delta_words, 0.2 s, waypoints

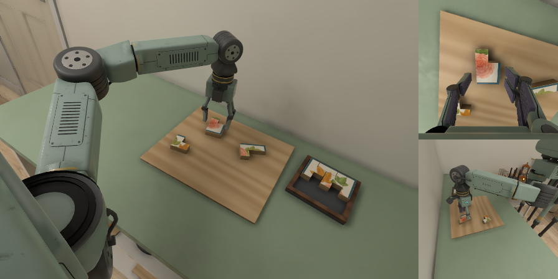R 73 521 664, 0 100 0, 96 0 -29, 68. Base. Camera 581, 6 68 73, 100 -9 0

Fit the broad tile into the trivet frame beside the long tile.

R down 2 tipaway 0 B500500500
